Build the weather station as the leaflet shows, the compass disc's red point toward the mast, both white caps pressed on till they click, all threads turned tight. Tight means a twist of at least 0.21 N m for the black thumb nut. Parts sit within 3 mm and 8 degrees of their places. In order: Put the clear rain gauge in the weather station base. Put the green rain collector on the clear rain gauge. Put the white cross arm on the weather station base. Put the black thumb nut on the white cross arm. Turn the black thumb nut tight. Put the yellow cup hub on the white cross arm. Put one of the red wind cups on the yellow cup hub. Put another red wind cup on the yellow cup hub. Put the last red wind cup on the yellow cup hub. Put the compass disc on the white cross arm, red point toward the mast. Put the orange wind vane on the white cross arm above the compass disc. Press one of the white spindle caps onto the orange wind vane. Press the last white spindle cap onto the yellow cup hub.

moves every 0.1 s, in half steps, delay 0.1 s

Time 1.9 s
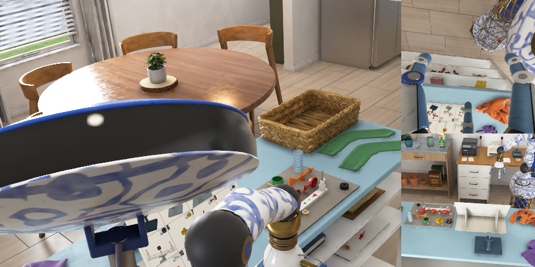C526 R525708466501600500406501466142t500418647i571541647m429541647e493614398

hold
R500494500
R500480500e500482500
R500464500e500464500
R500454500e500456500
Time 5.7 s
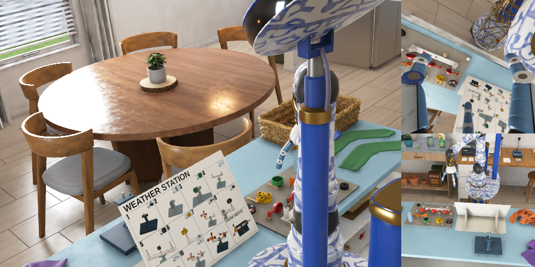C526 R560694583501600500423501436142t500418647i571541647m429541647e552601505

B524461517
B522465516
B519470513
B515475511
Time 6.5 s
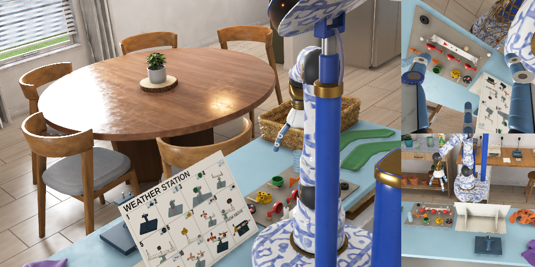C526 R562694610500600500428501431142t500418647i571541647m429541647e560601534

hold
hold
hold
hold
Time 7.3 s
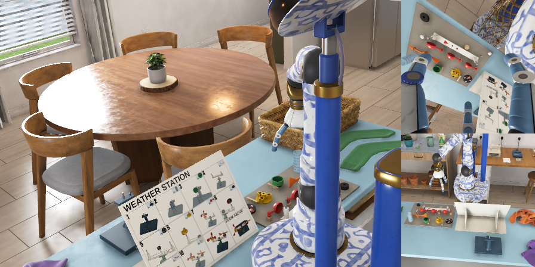C526 R561695611500600500429501430142t500419647i570540647m430540647e560601536

R424526544500486500500t500510500i491495500m509495500
R409528553500482500500t500507500i491495500m509495500
R401532557500482500500t500505500i491495500m509495500
R399532559502482500500t500505500i491495500m509495500
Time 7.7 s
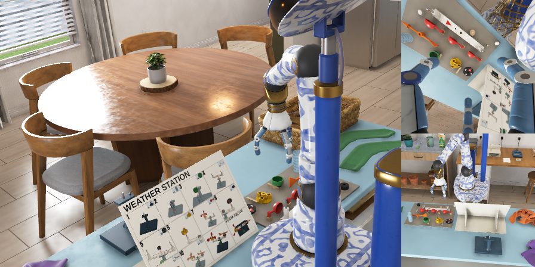C526 R542701622501600500438500422115t500434647i556533647m444533647e558602548

R399532559502482502500t500506500i491495500m509495500
R399534559502480502500t500507500i491494500m509494500
R399534557502480500500t500508500i491494500m509494500
R395534549502482500500t500508500i490494500m510494500
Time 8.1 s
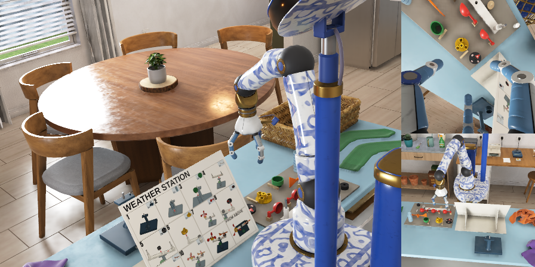C526 R520708634501600500449500414094t500441647i546526647m454526647e552607567

R392534542502482502500t500508500i490494500m510494500
R388536528502482502500t500508500i496498500m504498500
R387538512502482502500t500508500i495498500m505498500
R388538494502480502500t500510500
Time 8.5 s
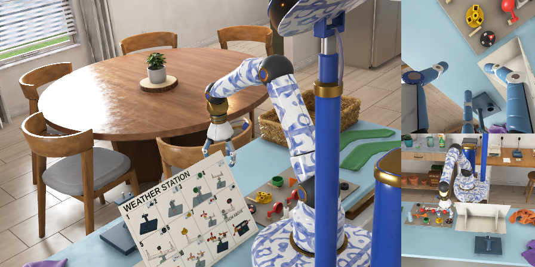C526 R495716641501600499461500408073t500451647i537521647m463521647e541617582

R389538478502480500500t500502499i495497499m505497499
R392536462502482500500t500506498i490494497m510494497
R395534448502482502500t500504500i500499500m500499500
R401534439502480502500t500506499i496498499m504498499
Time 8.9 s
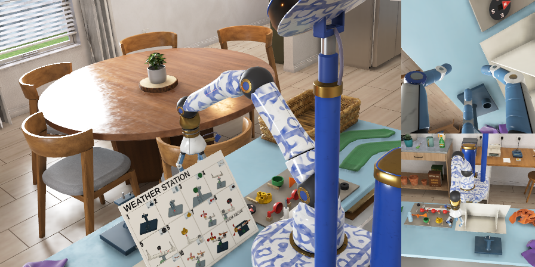C526 R471724635501600499475500403058t500458646i530517646m470517646e528626587

R405532433502482502500t500502501i505503501m495503501
R407532433500482502500
R405532431500480500500
R407534431500482500500
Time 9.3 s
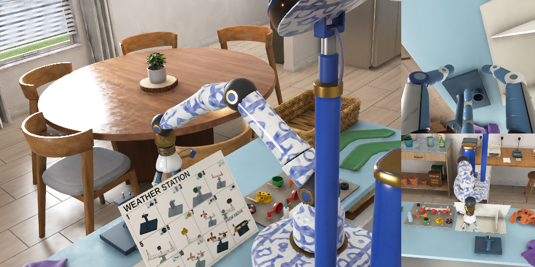C526 R450731620501600500489500401061t500461647i533519646m467519646e516632584

R409534431500482502500
R413536435502482502500
R423536442502484502500
R444534457500488502500
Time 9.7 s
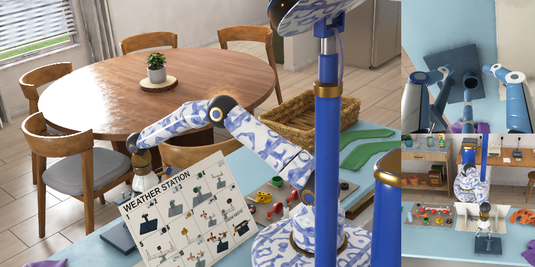C526 R431739605501600500503500400062t500461647i534520646m466520646e502642580

R467526476500492502500
R485514489
hold
hold
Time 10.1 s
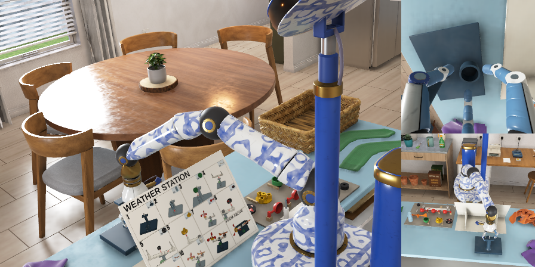C526 R425744600501600500508500400062t500461647i534520646m466520646e496649577

hold
hold
R500510500t500502500i498499500m502499500
R500520498t500504499i496498499m504498499
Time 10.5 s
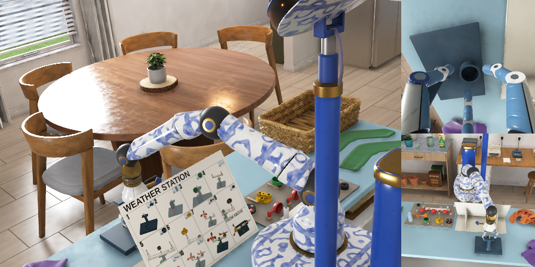C526 R425744600500600500508500400062t500461647i534520646m466520646e496649577

R500522496t500501500i499499500m501499500
R500522496t500504499i496498499m504498499
R500522496498500502500t500499501i500500501m500500501
R500520498
